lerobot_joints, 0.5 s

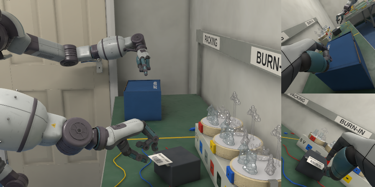R joints 92 84 -90 98 41 11 40, 746 -498 122, 56 25 -79, 73 31 61, 11, tips 22 36 153, 24 81 155, 9 54 93. L joints 78 55 -37 72 115 -81 -70, 785 411 180, 9 -30 -95, -25 92 -31, 0, tips 44 -96 117, 40 -137 149, 7 -50 81. Torso joints 443. Base. Camera 699 -1382 538, 3 97 -25, 100 -4 -2
{"right_j1.pos": 91.9, "right_j2.pos": 83.9, "right_j3.pos": -89.5, "right_j4.pos": 98.4, "right_j5.pos": 41.1, "right_j6.pos": 11.0, "right_j7.pos": 39.9, "right_grip.pos": 9, "right_thumb_x.pos": 21.7, "right_thumb_y.pos": 35.9, "right_thumb_z.pos": 153.1, "right_index_x.pos": 23.6, "right_index_y.pos": 80.6, "right_index_z.pos": 154.9, "right_middle_x.pos": 8.6, "right_middle_y.pos": 54.3, "right_middle_z.pos": 93.2, "left_j1.pos": 78.5, "left_j2.pos": 54.5, "left_j3.pos": -36.6, "left_j4.pos": 71.5, "left_j5.pos": 114.6, "left_j6.pos": -80.9, "left_j7.pos": -69.9, "left_grip.pos": 0, "left_thumb_x.pos": 44.5, "left_thumb_y.pos": -96.1, "left_thumb_z.pos": 117.0, "left_index_x.pos": 40.5, "left_index_y.pos": -136.6, "left_index_z.pos": 149.5, "left_middle_x.pos": 7.4, "left_middle_y.pos": -49.8, "left_middle_z.pos": 80.5, "t1.pos": 442.7, "forward.pos": 0.0, "left.pos": 0.0, "turn_left.pos": 0.0}

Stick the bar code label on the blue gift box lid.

{"right_j1.pos": 79.2, "right_j2.pos": 82.4, "right_j3.pos": -84.3, "right_j4.pos": 94.8, "right_j5.pos": 61.9, "right_j6.pos": 27.7, "right_j7.pos": 16.9, "right_grip.pos": 10, "right_thumb_x.pos": 21.8, "right_thumb_y.pos": 35.6, "right_thumb_z.pos": 153.2, "right_index_x.pos": 23.5, "right_index_y.pos": 80.9, "right_index_z.pos": 154.9, "right_middle_x.pos": 8.6, "right_middle_y.pos": 54.3, "right_middle_z.pos": 92.7, "left_j1.pos": 78.5, "left_j2.pos": 54.5, "left_j3.pos": -36.7, "left_j4.pos": 71.5, "left_j5.pos": 114.6, "left_j6.pos": -80.9, "left_j7.pos": -69.9, "left_grip.pos": 0, "left_thumb_x.pos": 44.5, "left_thumb_y.pos": -96.0, "left_thumb_z.pos": 117.0, "left_index_x.pos": 40.5, "left_index_y.pos": -136.4, "left_index_z.pos": 149.6, "left_middle_x.pos": 7.4, "left_middle_y.pos": -49.8, "left_middle_z.pos": 80.4, "t1.pos": 442.7, "forward.pos": -0.2, "left.pos": -0.1, "turn_left.pos": 0.0}
